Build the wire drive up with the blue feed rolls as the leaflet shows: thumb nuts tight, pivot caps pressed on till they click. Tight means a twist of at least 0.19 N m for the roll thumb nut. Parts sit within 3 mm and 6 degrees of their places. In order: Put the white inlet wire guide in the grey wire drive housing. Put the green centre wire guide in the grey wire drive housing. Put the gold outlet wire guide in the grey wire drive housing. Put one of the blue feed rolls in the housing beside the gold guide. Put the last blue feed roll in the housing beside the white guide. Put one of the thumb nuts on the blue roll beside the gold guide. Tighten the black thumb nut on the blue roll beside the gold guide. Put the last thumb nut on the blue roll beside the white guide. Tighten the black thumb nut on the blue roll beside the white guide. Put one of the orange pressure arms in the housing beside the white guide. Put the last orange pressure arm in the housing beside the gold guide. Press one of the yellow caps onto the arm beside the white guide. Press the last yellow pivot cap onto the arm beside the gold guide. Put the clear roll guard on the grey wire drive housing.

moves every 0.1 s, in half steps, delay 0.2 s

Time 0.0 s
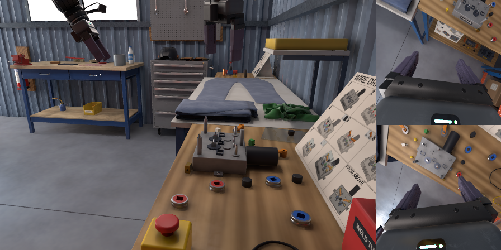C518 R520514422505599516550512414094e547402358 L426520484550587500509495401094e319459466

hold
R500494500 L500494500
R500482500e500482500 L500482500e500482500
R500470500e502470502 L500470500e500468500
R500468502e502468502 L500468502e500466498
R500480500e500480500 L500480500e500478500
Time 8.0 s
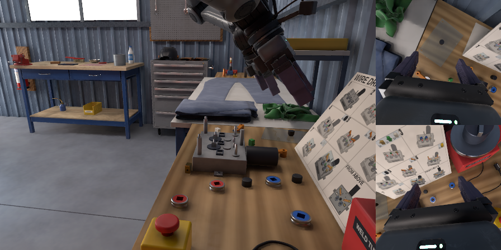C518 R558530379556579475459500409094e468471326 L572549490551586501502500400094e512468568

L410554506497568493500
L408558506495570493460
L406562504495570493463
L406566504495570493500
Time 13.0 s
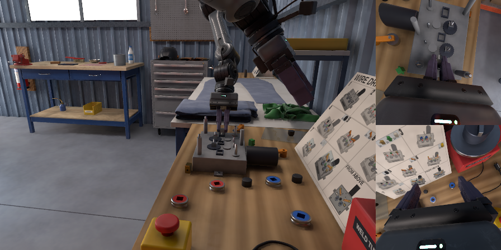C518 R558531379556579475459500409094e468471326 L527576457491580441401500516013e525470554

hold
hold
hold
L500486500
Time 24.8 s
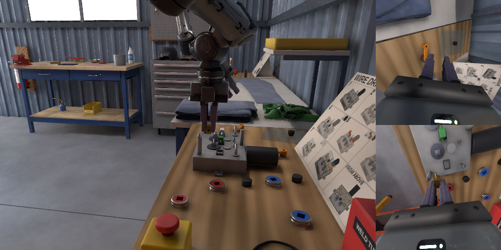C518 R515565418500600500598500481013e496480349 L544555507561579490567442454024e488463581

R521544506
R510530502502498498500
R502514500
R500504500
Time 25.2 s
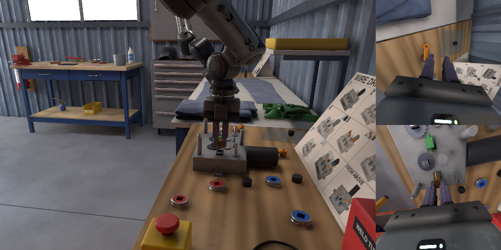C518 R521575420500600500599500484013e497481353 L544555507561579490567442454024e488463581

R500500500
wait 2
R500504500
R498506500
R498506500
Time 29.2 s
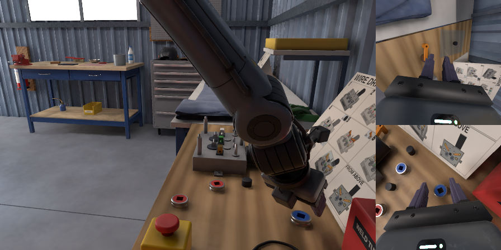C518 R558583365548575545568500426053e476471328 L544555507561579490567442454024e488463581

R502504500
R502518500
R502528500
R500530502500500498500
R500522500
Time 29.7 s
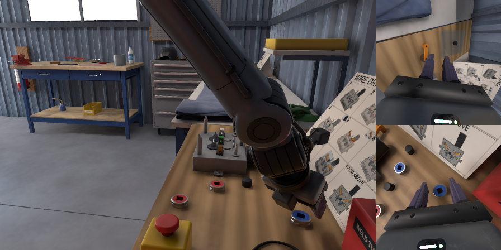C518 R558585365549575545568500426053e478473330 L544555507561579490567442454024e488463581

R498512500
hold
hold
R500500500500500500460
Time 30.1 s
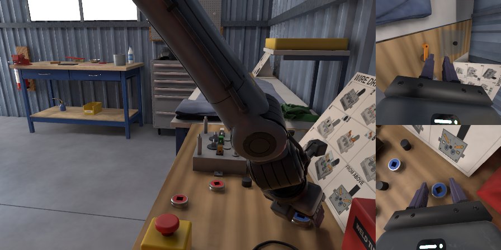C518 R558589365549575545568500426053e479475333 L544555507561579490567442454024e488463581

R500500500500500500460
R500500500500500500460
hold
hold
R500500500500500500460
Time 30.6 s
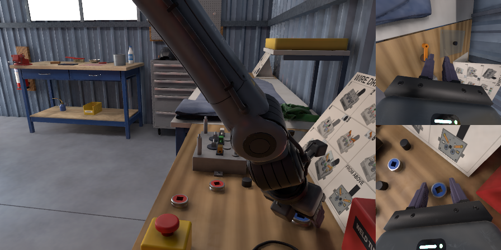C518 R558589365549575545568500426043e479475333 L544555507561579490567442454024e488463581

R500500500500500500490
R500500500500500500490
R499494504500498500490
R494478513
R485462526500496500500
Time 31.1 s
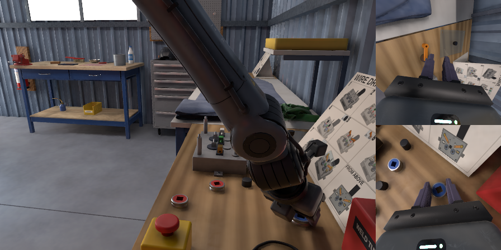C518 R558589365549575545568500427038e478475332 L544555507561579490567442454024e488463581

R470456552500492500500
R458456574500488500500
R452456587500486500500
R452456589500486500500
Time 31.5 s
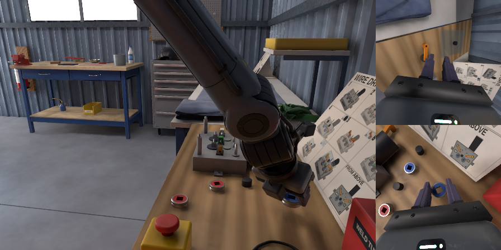C518 R552580376546575547572499431038e473470326 L544555507561579490567442454024e488463581

R451460591500486500500
R449462592502486500500
R449462592502486500500
R451464591500484500500
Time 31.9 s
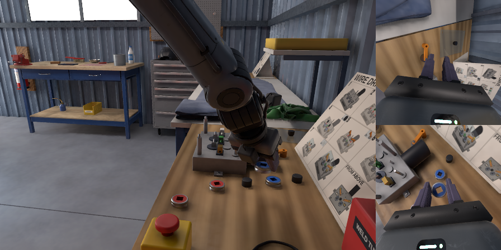C518 R541571396541575552579499438038e470468323 L544555507561579490567442454024e488463581

R451472593500484500500
R449484594502486500500
R447496594502486500500
R449506590500486500500
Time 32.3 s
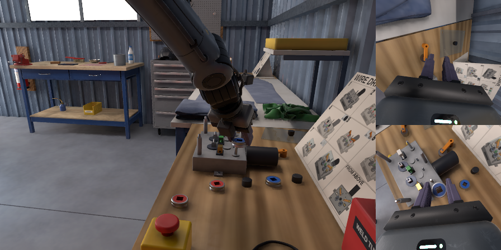C518 R530565416535575556585499448038e469471325 L544555507561579490567442454024e488463581

R458512578500488500500
R467516561500490500500
R477520539500494500500
R488520522500496500500
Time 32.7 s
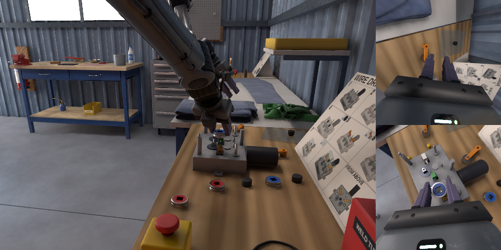C518 R521568433530575559590499456038e470478333 L544555507561579490567442454024e488463581

hold
R500502502
hold
hold
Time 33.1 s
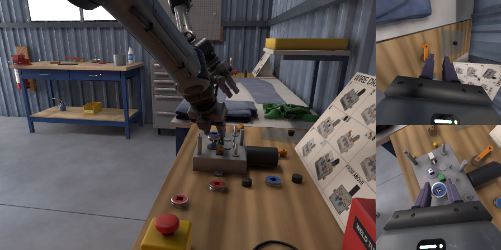C518 R519570436529575560591499458038e471480335 L544555507561579490567442454024e488463581

R500506500500498502500
R498514498500494502500
R498514498
R500512500
R500510500
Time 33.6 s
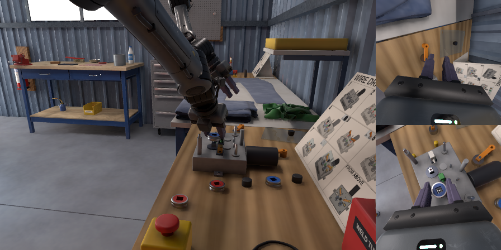C518 R519572436526575560592500460038e472480336 L544555507561579490567442454024e488463581

R500510500
R500510500
R500512500
R500512500
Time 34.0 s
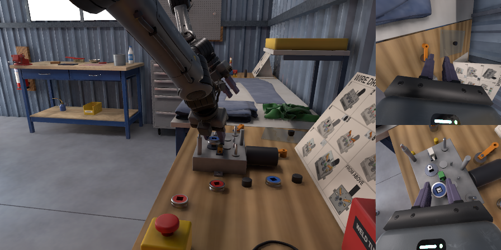C518 R519575436526575560592500460038e472481337 L544555507561579490567442454024e488463581

R500512498
hold
R500502500
hold
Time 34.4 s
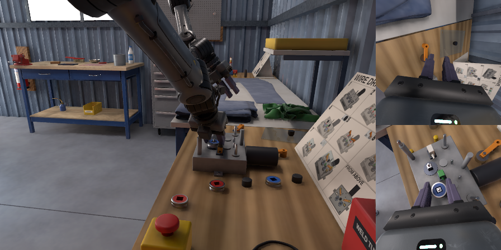C518 R519577436526575561592500460038e472482338 L544555507561579490567442454024e488463581

hold
R500502500500500500514
R500502500500500500508
hold
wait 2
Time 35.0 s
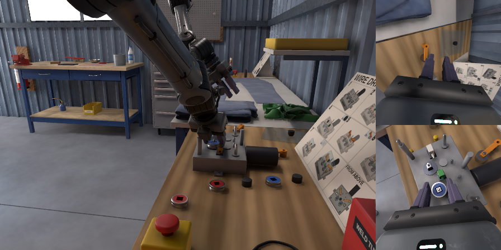C518 R519577436526575561592500460052e472482338 L544555507561579490567442454024e488463581

hold
R500496500
R500478498
R507460493500504500507
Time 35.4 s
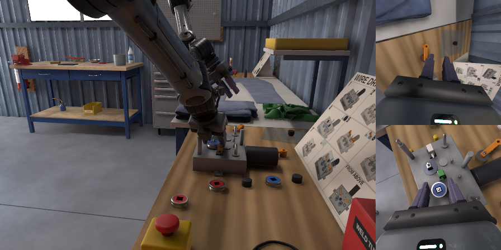C518 R519577436526575561592500460046e472482338 L544555507561579490567442454024e488463581

R527450474500518500500
R549448456500532500500
R566464439500542500500
R576482428500548500500
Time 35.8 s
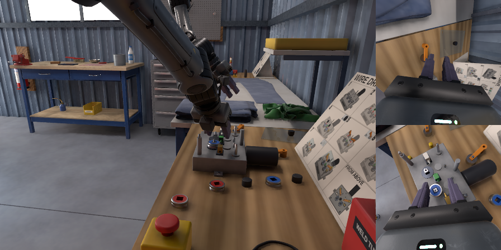C518 R525567431534575556586500448046e470477332 L544555507561579490567442454024e488463581

R578498425500552500500
R578510425500552500500
R572532429498548500500
R562552438498542500500
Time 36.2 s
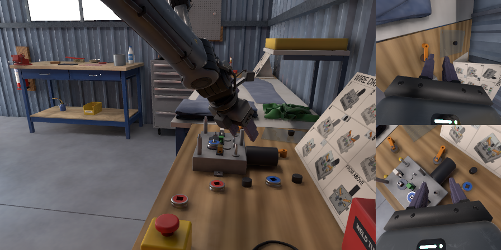C518 R542566414552575540560500420053e467476331 L544555507561579490567442454024e488463581

R550560450500536500500
R540556458500530500500
R528548470500520500500
R515538482498512500500
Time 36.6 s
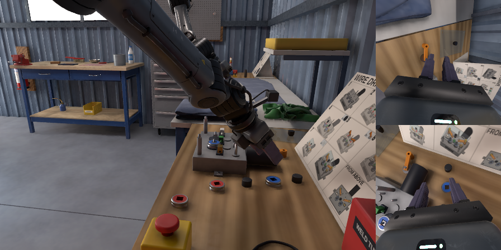C518 R553578402561576524536500407053e468482338 L544555507561579490567442454024e488463581

R507522493
R500508498
R500500498500500500500
hold
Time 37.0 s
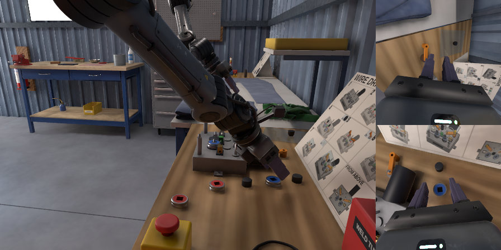C518 R555583400562576520531500405053e469485341 L544555507561579490567442454024e488463581

R500502502
R500514502
R500526502
R500528500
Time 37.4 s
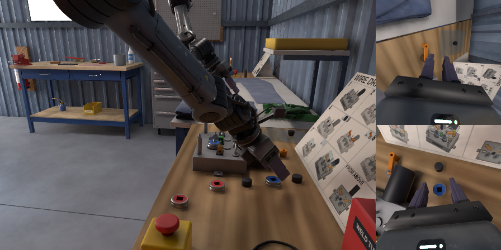C518 R555584400562576520531500405053e469485342 L544555507561579490567442454024e488463581

R500524500500500500460
R500514500500500500460
R500504500500500500460
R500500500500500500460
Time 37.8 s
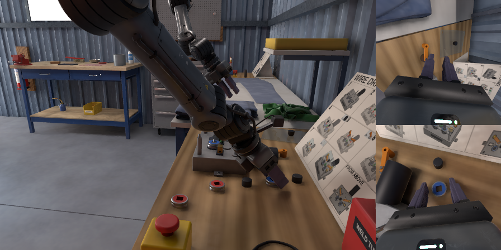C518 R556589400562576520531500405049e470487345 L544555507561579490567442454024e488463581

R500500500500500500462
hold
R500496502
R495478507500496500500
R489458514500490500500
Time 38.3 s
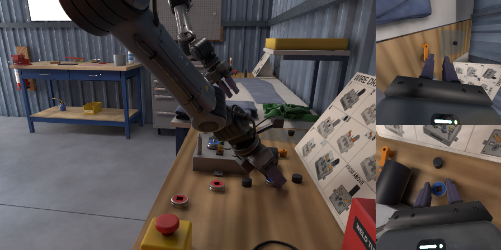C518 R555589400562576520531500405038e470487345 L544555507561579490567442454024e488463581

R480442531500480500500
R468432551502470500500
R462428566502462500500
R457428570500458500500
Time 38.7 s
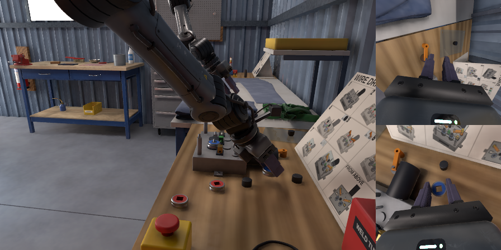C518 R552579406560576527541500409038e469482338 L544555507561579490567442454024e488463581

R452436577500454500500
R446448584500450500500
R443464589500446500500
R441478591502444500500
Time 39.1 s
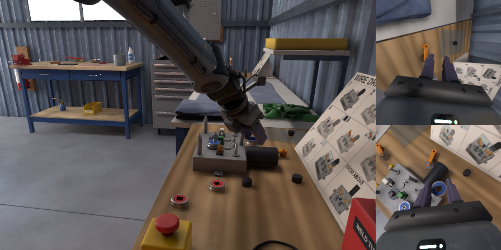C518 R542565422548576544568500427038e472477333 L544555507561579490567442454024e488463581

R439500591502444500500
R442518585500448500500
R450526572500456500500
R462528556500466500500
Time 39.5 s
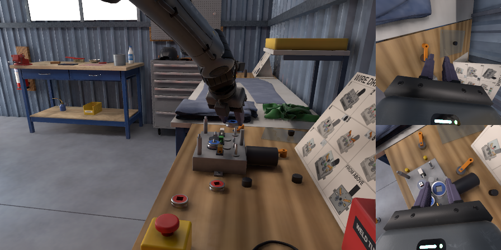C518 R529562441526576560592500461038e480480338 L544555507561579490567442454024e488463581

R473530536500476500500
R486526520500486500500
R492516509
hold
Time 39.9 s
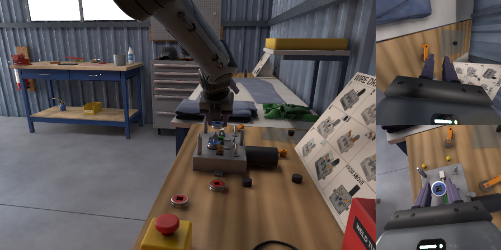C518 R521568452512576564598499483038e485483345 L544555507561579490567442454024e488463581

hold
hold
R502508500e493504505
R502518498502500502500
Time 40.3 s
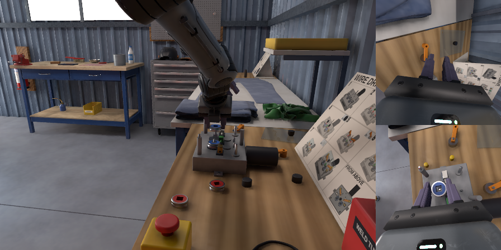C518 R521570453511576564599499484038e485483346 L544555507561579490567442454024e488463581

R500518500
R500512498
R500510500
R500510500
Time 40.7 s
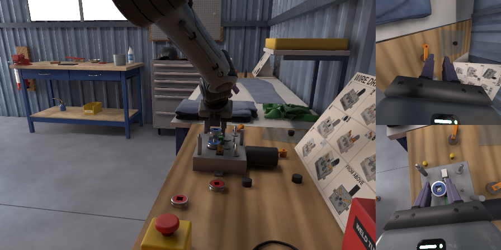C518 R521573452510575565599501484038e484484348 L544555507561579490567442454024e488463581

R500510500
R500510500
R500512500
R500512500
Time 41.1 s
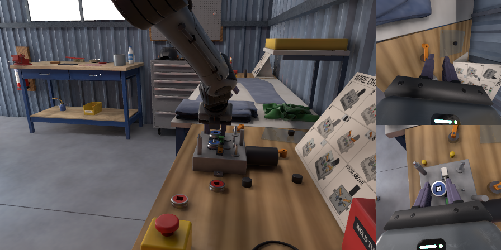C518 R521576452510575565599501484038e484485349 L544555507561579490567442454024e488463581

hold
hold
R500502498498500500514
R500502498498500500508
R500502498500500500500
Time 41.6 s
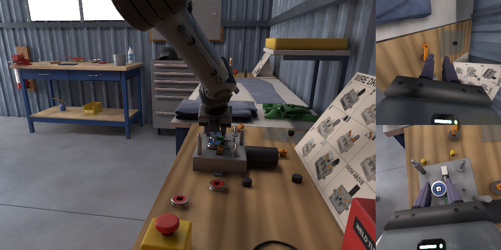C518 R521577453510576565599500484038e484485349 L544555507561579490567442454024e488463581

hold
hold
R500500502
R500496502
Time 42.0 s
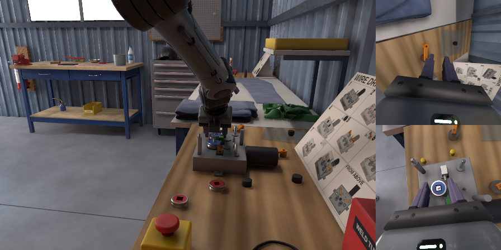C518 R521577452510575565599500484046e484485349 L544555507561579490567442454024e488463581

R500478498
R504460487496502501500
R514454456484506507500
R522460425473512513495
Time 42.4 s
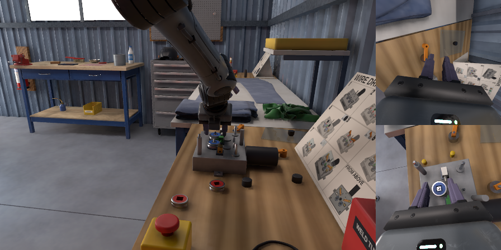C518 R521573451510576564599500483046e484484347 L544555507561579490567442454024e488463581

R527470403465516516500
R531480394461518515500
R532496392459518515500
R532514390459518515500
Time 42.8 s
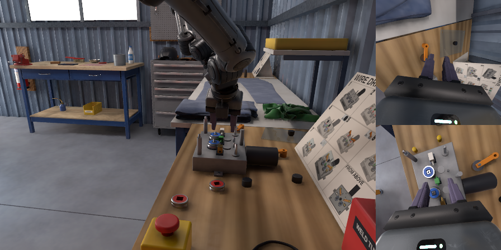C518 R526566432508590543596505472046e489476339 L544555507561579490567442454024e488463581

R528536397461518511500
R525554407466516510500
R521560418470514509500
R520556432473512505500
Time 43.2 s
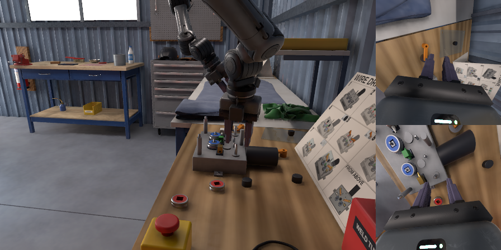C518 R533573409503599515591504458041e494474340 L544555507561579490567442454024e488463581

R513548451481510503500
R505540472489506502500
R500524486494502501500
hold
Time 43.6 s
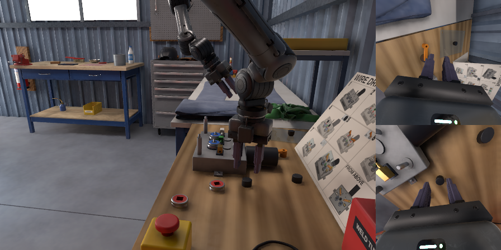C518 R536584398500600501587500451041e497476345 L544555507561579490567442454024e488463581

hold
hold
R502512502
R504526503
R502528502
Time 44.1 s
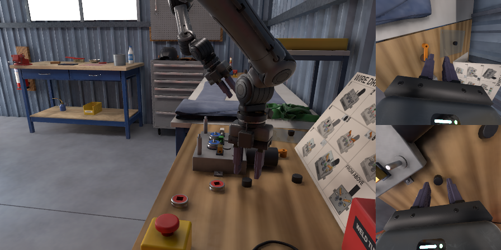C518 R536585398500600500587500451041e497476346 L544555507561579490567442454024e488463581

R500520500
R500510500
R500504502
hold
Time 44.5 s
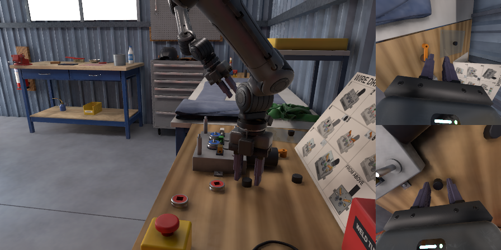C518 R536590398500600500587500451041e498478348 L544555507561579490567442454024e488463581

R500500500500500500460
hold
R500500500
hold
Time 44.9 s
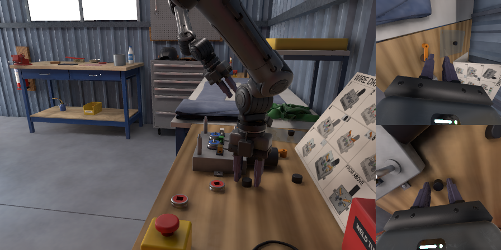C518 R536590398500600500587500451041e498478349 L544555507561579490567442454024e488463581

hold
hold
R500496500
R497476506500498500500
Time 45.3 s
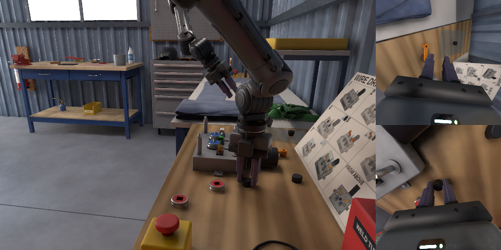C518 R536590398500600500587500451025e498478349 L544555507561579490567442454024e488463581

R494454513500496500500
R485432530500490500500
R475418548500486500500e501492492
R469416561500484500500
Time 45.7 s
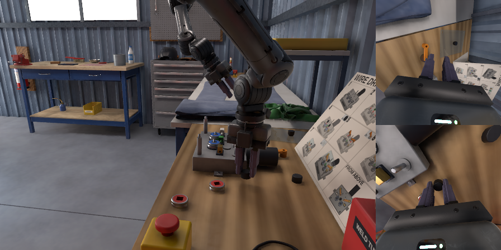C518 R534581402501600500589499454025e498476345 L544555507561579490567442454024e488463581

R463426569500480502500
R457456582500476502500
R453488591500474502500
R454508587500476500500
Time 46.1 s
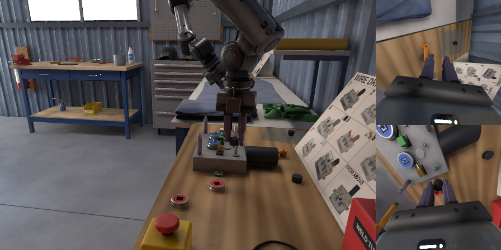C518 R527566416501600500595499468025e501476349 L544555507561579490567442454024e488463581

R463516571500480500500
R475522546500486500500
R487524528500492500500
R494516511
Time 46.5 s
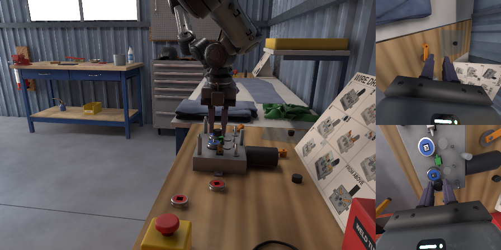C518 R519569432500600500599500483025e503481361 L544555507561579490567442454024e488463581

hold
R500500500
hold
hold
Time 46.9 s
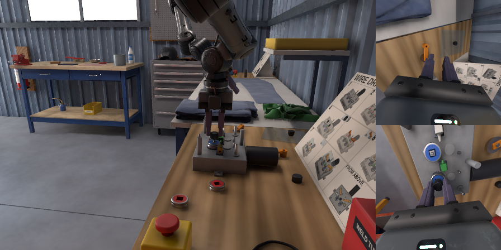C518 R518571433500600500599500484025e503482363 L544555507561579490567442454024e488463581

hold
R500502500
R500504500
R500506500
R500508500
R500508500
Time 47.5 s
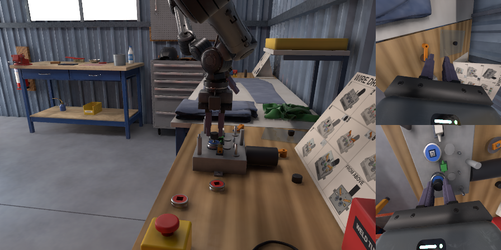C518 R518572434500600500599500484025e503482363 L544555507561579490567442454024e488463581

R500506500
R498506500
R498506500500508500500
R500504498500544502500
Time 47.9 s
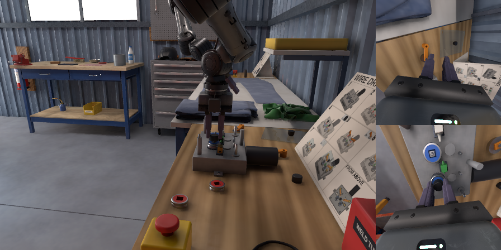C518 R518573434500600500599500484025e502482363 L544555507561579490567442454024e488463581

R500504498500582500500
R500504498500600500500e453532504
R500504498500606500500
R500504498500606500500
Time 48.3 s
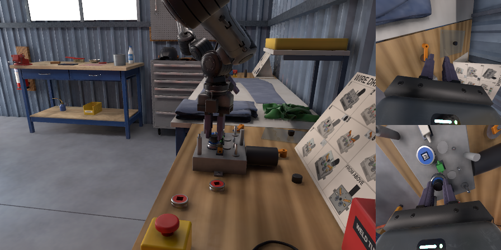C518 R518573434500600500584500446025e496486363 L544555507561579490567442454024e488463581

R500504498500606500500
R500504498500606500500
R500504500500606500500e440526518
R500504500500606500500
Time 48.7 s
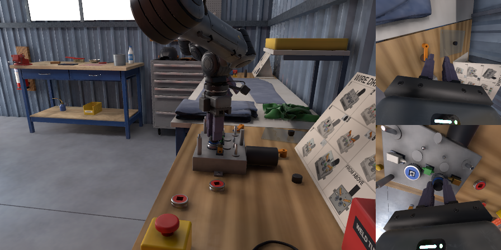C518 R518574433500600500520500402025e486492366 L544555507561579490567442454024e488463581

R500504500500604500500
R500504500500604500500
R498504500500606500500
R498504500500606500500
